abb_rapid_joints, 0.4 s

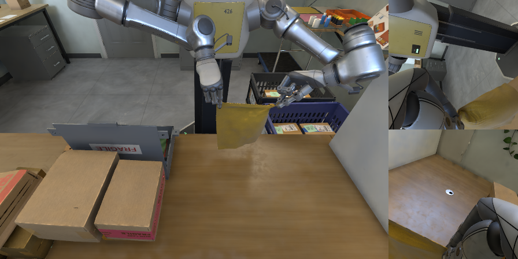R joints 100 53 -98 136 49 -66 118, 546 -10 277, -2 20 -98, 100 7 0, 0, tips 17 43 136, 18 57 136, 7 49 68, -11 47 60. L joints 44 52 -14 107 124 -101 -107, 543 197 278, 23 -60 -77, 93 36 -1, 0, tips 17 -45 135, 18 -56 136, 7 -48 68, -11 -46 60. Torso joints 698. Base. Camera 1099 -71 682, -72 -3 -69, -3 100 -1
T_ROB_R: MoveAbsJ [100.0,52.7,-97.6,136.0,48.8,-66.2,118.1], vmax, fine, tool0;
T_ROB_R: g_MoveTo 0.0;
T_ROB_R: Set_thumb [17.1,43.0,135.9];
T_ROB_R: Set_index [18.0,56.8,136.0];
T_ROB_R: Set_middle [6.8,48.5,67.6];
T_ROB_R: Set_ring [-10.8,46.8,60.3];
T_ROB_L: MoveAbsJ [43.6,52.0,-14.1,107.4,124.3,-100.8,-107.4], vmax, fine, tool0;
T_ROB_L: g_MoveTo 0.0;
T_ROB_L: Set_thumb [17.5,-44.9,135.4];
T_ROB_L: Set_index [17.9,-55.9,135.7];
T_ROB_L: Set_middle [6.7,-48.3,68.0];
T_ROB_L: Set_ring [-10.7,-46.2,60.2];
Set_torso [697.6];
Set_base [0.0,0.0,0.0];

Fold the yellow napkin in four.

T_ROB_R: MoveAbsJ [99.9,53.0,-97.6,135.8,48.9,-65.6,117.3], vmax, fine, tool0;
T_ROB_R: Set_thumb [20.2,67.0,127.7];
T_ROB_R: Set_index [21.7,35.8,126.8];
T_ROB_R: Set_middle [6.9,48.3,67.3];
T_ROB_R: Set_ring [-10.8,46.9,60.3];
T_ROB_L: MoveAbsJ [42.5,52.0,-13.0,107.8,124.6,-100.4,-108.9], vmax, fine, tool0;
T_ROB_L: g_MoveTo 0.1;
T_ROB_L: Set_thumb [19.5,-63.6,129.3];
T_ROB_L: Set_index [21.0,-39.3,129.4];
T_ROB_L: Set_middle [6.8,-48.1,68.2];
T_ROB_L: Set_ring [-10.7,-45.4,60.8];
Set_base [0.0,0.1,0.0];
